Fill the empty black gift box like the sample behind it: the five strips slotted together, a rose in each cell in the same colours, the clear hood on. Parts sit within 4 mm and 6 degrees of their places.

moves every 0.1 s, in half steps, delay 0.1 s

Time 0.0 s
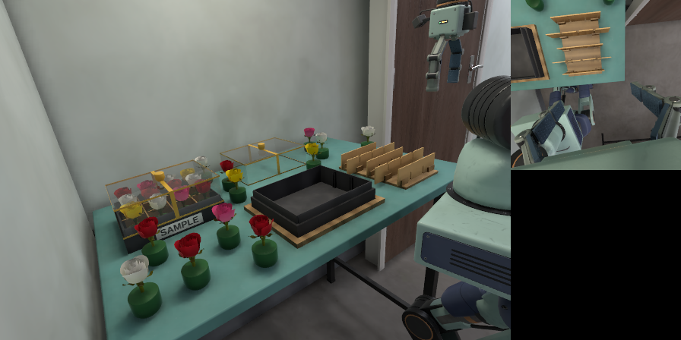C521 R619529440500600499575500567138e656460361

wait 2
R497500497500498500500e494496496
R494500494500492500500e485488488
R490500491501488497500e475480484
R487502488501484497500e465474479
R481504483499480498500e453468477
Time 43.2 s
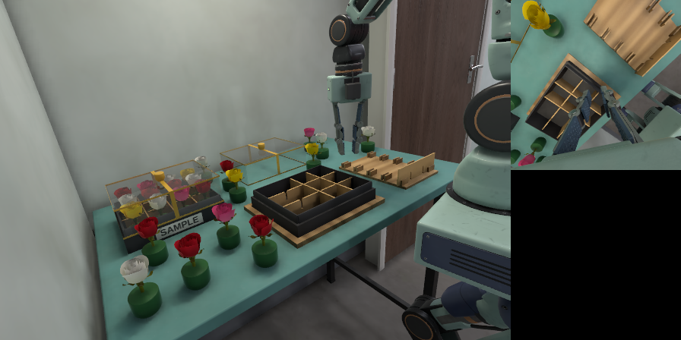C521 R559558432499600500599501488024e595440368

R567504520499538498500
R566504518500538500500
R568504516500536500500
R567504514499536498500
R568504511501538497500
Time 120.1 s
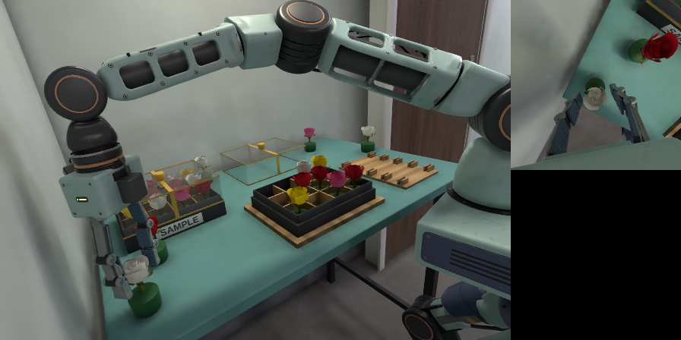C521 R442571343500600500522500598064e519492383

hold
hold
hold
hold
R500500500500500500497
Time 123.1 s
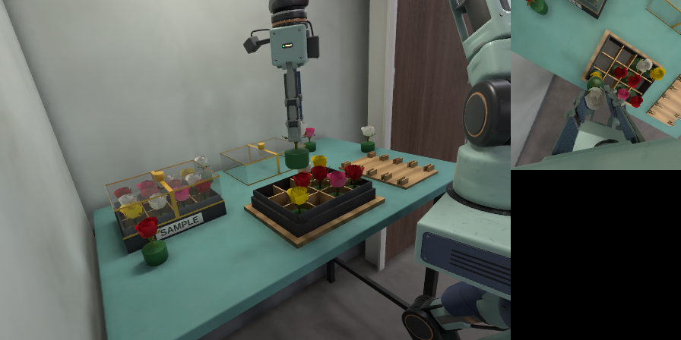C521 R521532394499600500522500597037e607457414

R554532538e552524521
R529562521e521518518
R509578507e496510512
R501572502e486506509
R500548500
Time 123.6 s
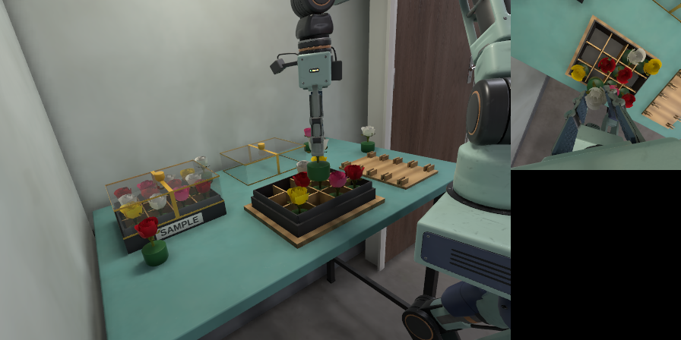C521 R529548399500600500522500597037e613461418

R502526499
R500506500
hold
hold
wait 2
R499520503
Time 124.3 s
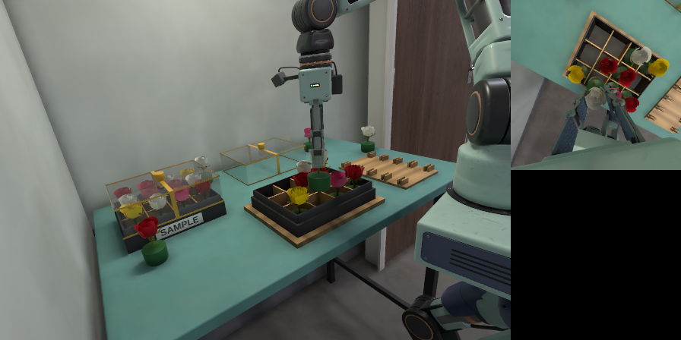C521 R529551399500600500522500597037e613461419

R499540503
R499552503
R501556502
R500552500
R499548498e478508510
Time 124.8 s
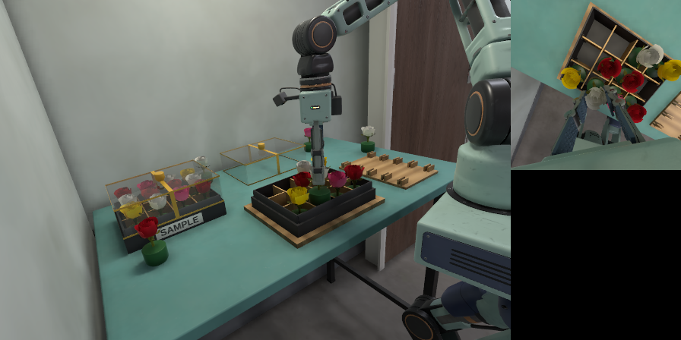C521 R529564399500600499522501597037e608462421

R499538498e483508511
R500526500
R500512500
R500504500500500500527
hold
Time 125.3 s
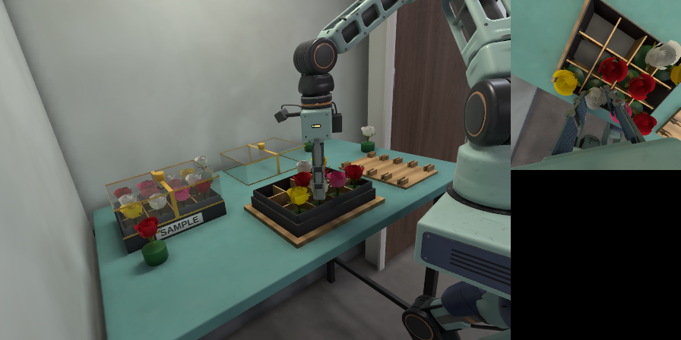C521 R529570399500600500522500598039e605463422

hold
R500498500
hold
hold
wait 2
R500478500
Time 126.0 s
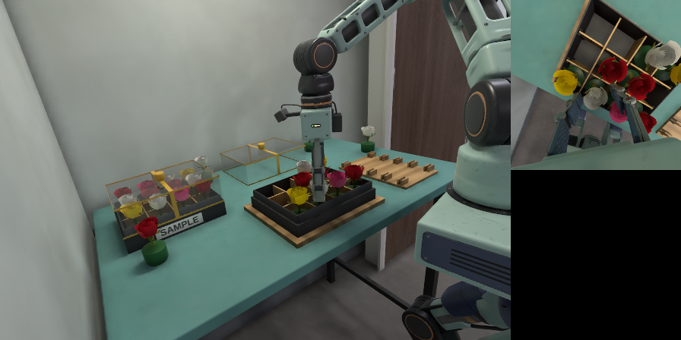C521 R529570399500600500522500598064e605463422

R501454502
R504426505e534494488
R509410512e540498488
R522418537500502500500e555506493
R538440565500504500500e566516499
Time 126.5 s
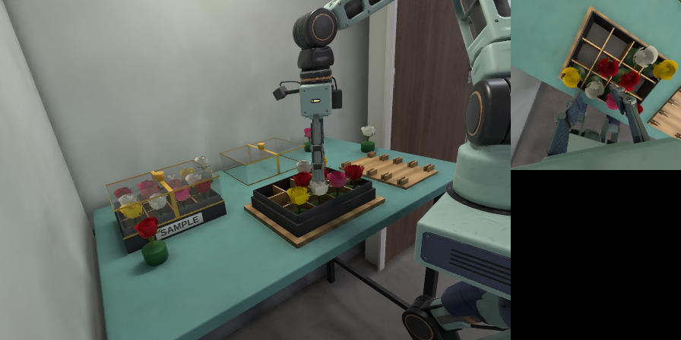C521 R530553401499600500522500597064e616462419

R550468586499506498500e568526505
R555488593501506497500e563530505
R556500595502506499500e559530504
R557502598502506499500e556528501
R556504597501506497500e547526500
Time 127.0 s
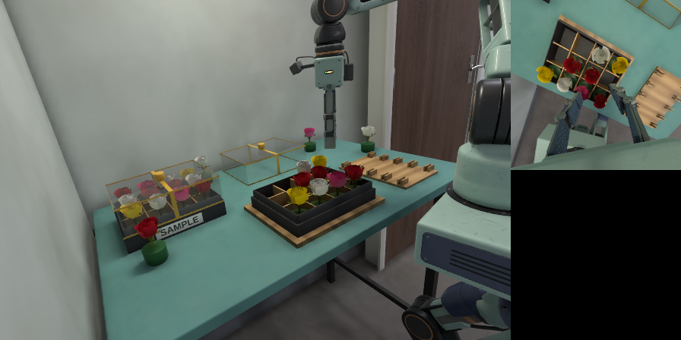C521 R544547424499600499527501596064e633470420

R557504598501508497500e542526499
R556504595502508499500e536524500
R556504595502506499500e532524499
R556504597502506499500e527524503
R556504595502506499500e519522506
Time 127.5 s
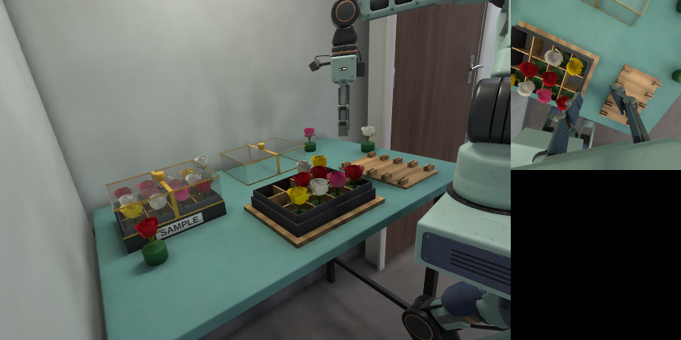C521 R560548450500600499533501594064e643478421

R556504595502506499500e515520507
R558504594502506499500e510522509
R556504595504506499500e505522513
R556504597503506497500e498522518
R555504599502508499500e492520520
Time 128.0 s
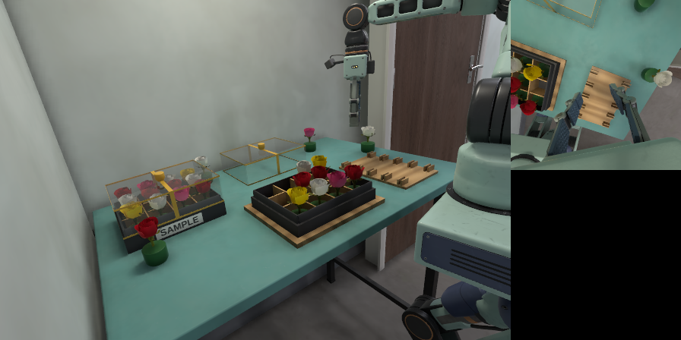C521 R575549476500600499539501592064e646484424

R554504595502508499500e491522522
R556502595502506499500e486524526
R555504593502506499500e479524529
R553512593504506499500e475526530
R545520584504504499500e473528531
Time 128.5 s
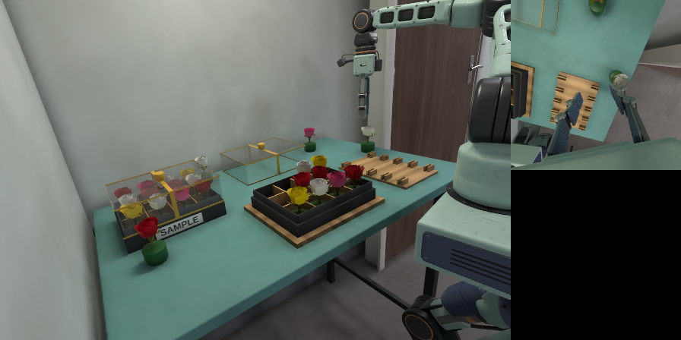C521 R591550501499600498545502590064e641492432

R532528559504504499500
R515534531
R504522511
hold
hold
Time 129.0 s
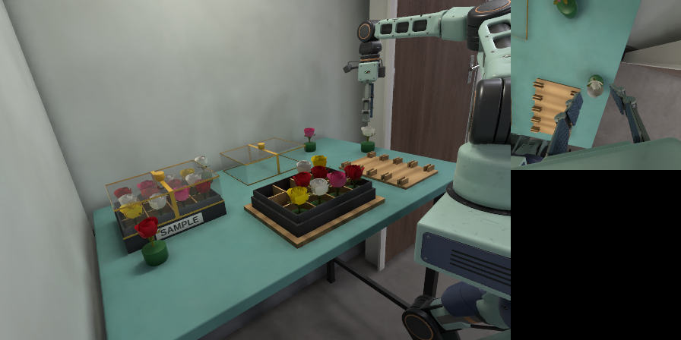C521 R597556512500600500546500589064e639496435

hold
hold
hold
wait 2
R502518495
R505538490
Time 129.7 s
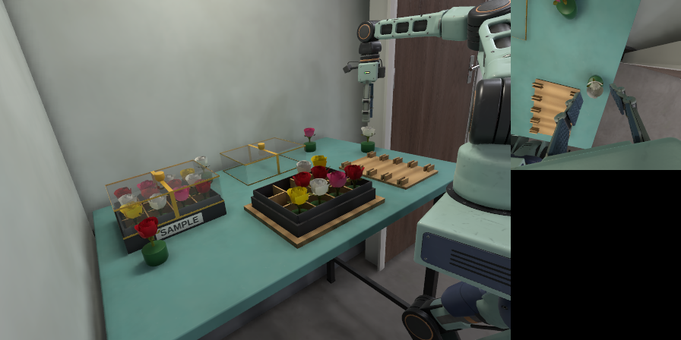C521 R597556512500600500546500589064e640496435

R506554494e521524499
R503556497e513526506
R500548500e508522505
R500534500e504516505
R500516500500500500500
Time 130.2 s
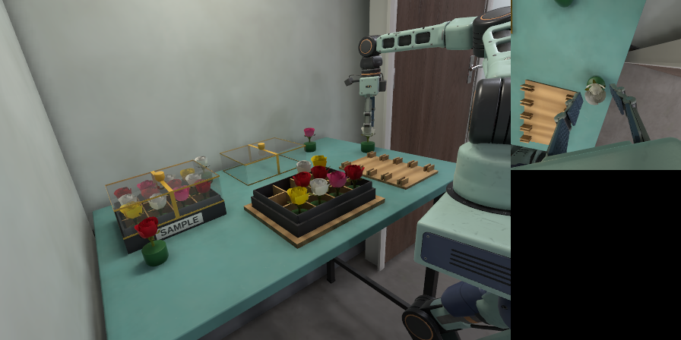C521 R598569510500600500546500589064e643501435

hold
hold
R500500500500500500474
hold
hold
hold
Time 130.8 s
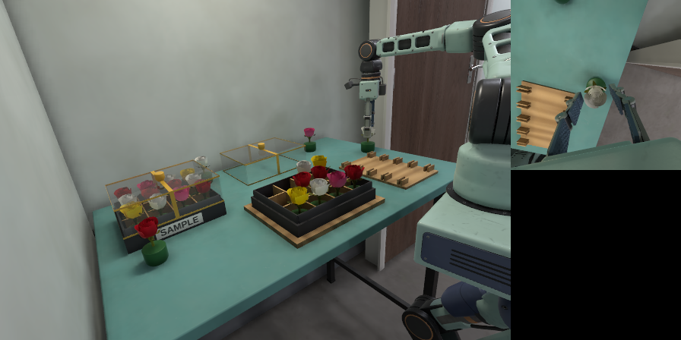C521 R598571510500600500546500589051e644502435

hold
R500500500500500500494
hold
hold
R500500500500500500490
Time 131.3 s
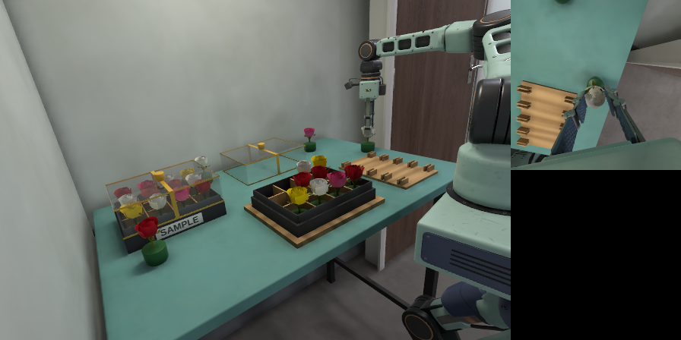C521 R598571510500600500546500589037e644502435

hold
R500500500500500500505
hold
hold
R500500500500500500496
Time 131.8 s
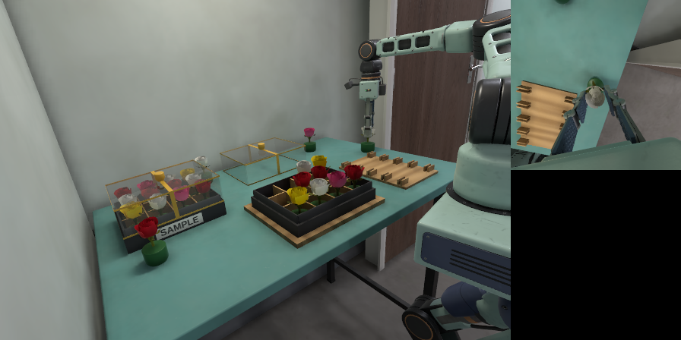C521 R598571510500600500546500589041e644502435

hold
hold
hold
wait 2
R500500500500500500497
hold
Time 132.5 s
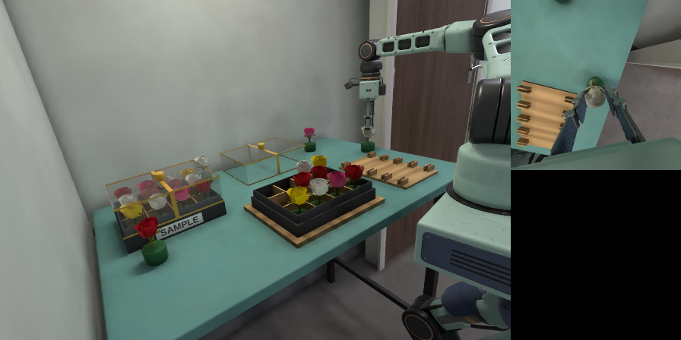C521 R598571510500600500546500589038e644502435

hold
hold
hold
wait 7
R499482498
R495462493
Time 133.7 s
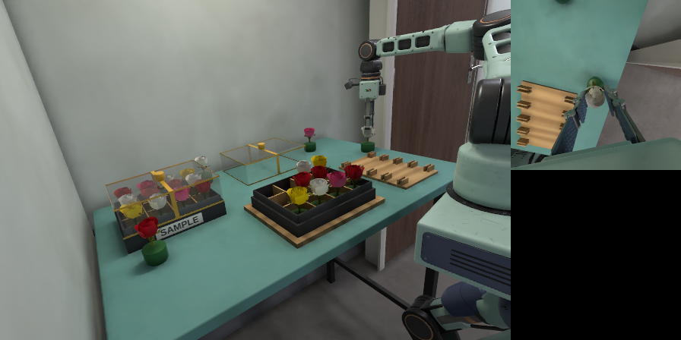C521 R598571510500600500546500589037e643501435

R485440478500498500500
R475428460500496500500e502462482
R464432441500494500500e508462476
R454442427500494500500e511460472
R452458420498494501500e509462473
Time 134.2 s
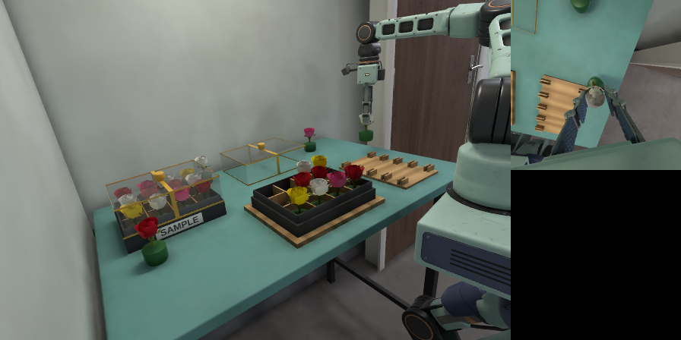C521 R591554500500600501543499590037e645491429

R447466413498492501500e509466473
R446474411498492501500e506470475
R444478412498492501500e501472478
R444478412498492501500e498474482
R444478412498492501500e495474485
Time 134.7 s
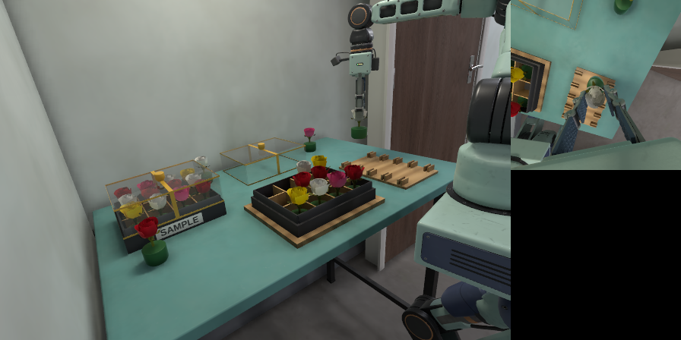C521 R577546477500600501537499593037e646482422

R443478408498492501500e491474486
R444478412498492501500
R444478410496490501500
R444478410496490501500e480476492
R444480410498492501500e477478496
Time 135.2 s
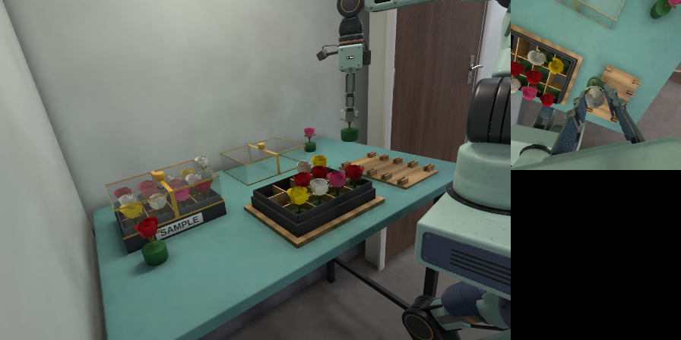C521 R562541453501600500529499596037e642474418

R444480410498492501500
R448492415498492501500
R453508423498494501500
R464534443498496501500
R478556468498496501500e485508518
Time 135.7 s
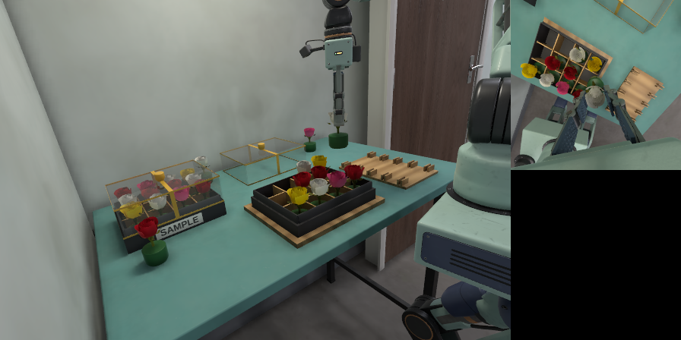C521 R548540430501600501523499597037e634468417

R491556488
R497544497
R500524500
R501508502
hold
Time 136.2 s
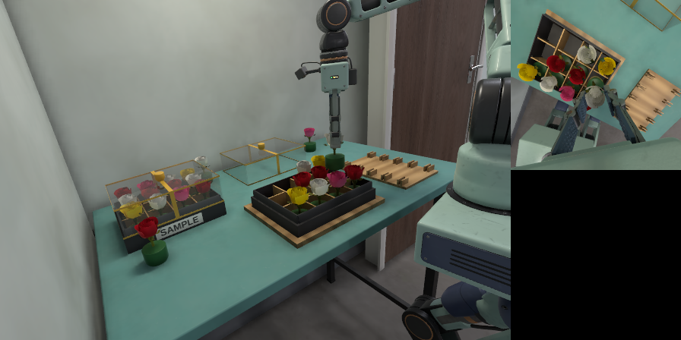C521 R546551428501600500522500598037e633470420

hold
R501520497
R502542495
R501554496
R500556500e496516518
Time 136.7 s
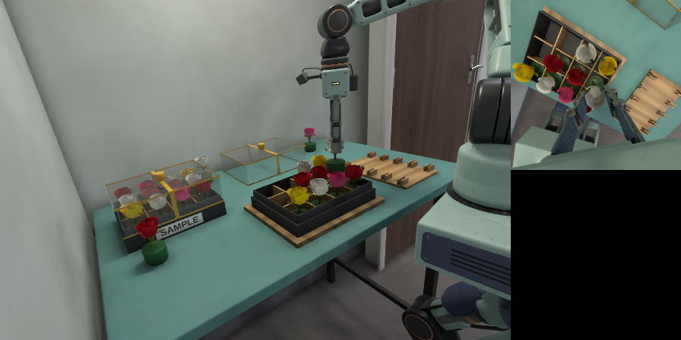C521 R546557427501600500522500598037e632471422

R500554500
R502550499
R500536500
R499526498
R500512500
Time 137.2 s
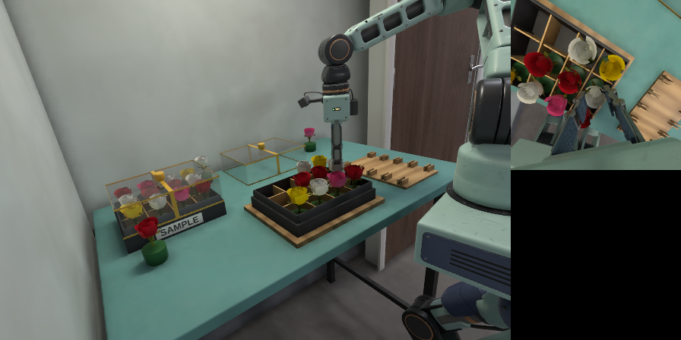C521 R546570427501600500522500598037e630474425

R500506500500500500527
hold
hold
hold
hold
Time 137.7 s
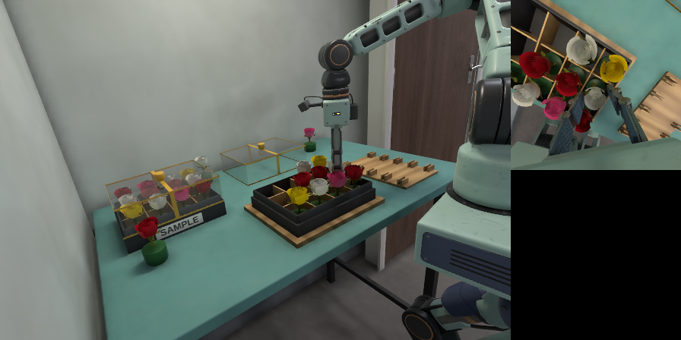C521 R546571427501600500522500598064e630474426

hold
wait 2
R501474502
R501448502e516492486
R500430500e517488481
R499430498e513486483
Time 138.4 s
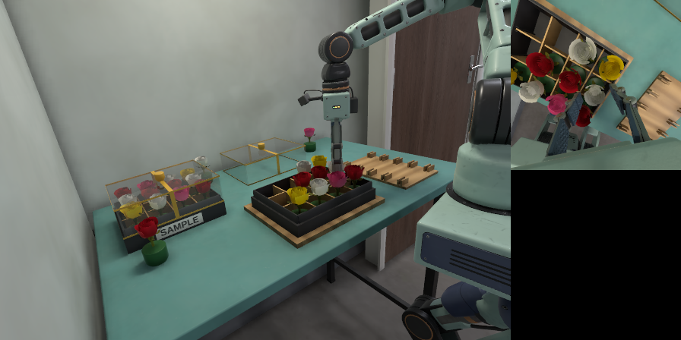C521 R546564427500600500522500598065e632472423

R499456498
hold
hold
hold
hold
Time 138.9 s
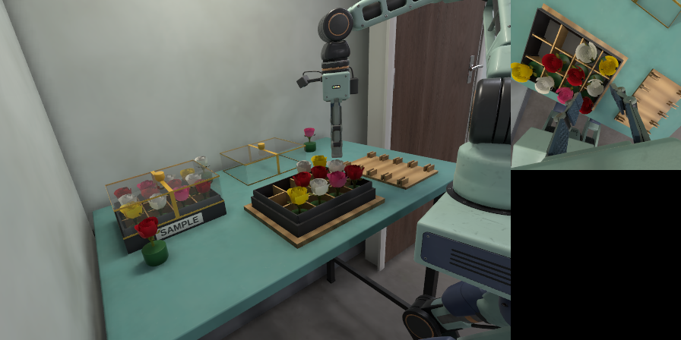C521 R546556427501600500522500598065e633471421

hold
B502501495
B507503481
B513505463
R499500503 B518506452
B518506450
B514505461
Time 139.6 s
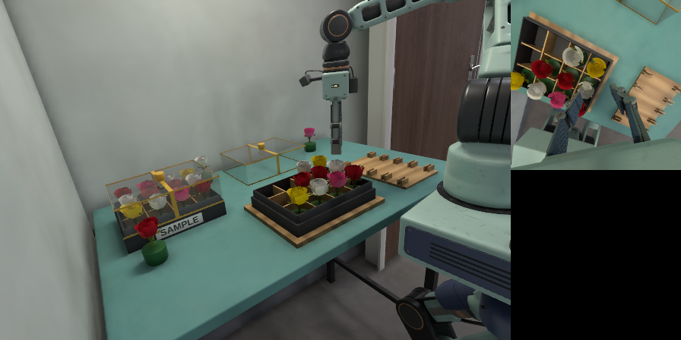C521 R549556436501600500533500595065e635471421

B508503479
hold
hold
hold
hold
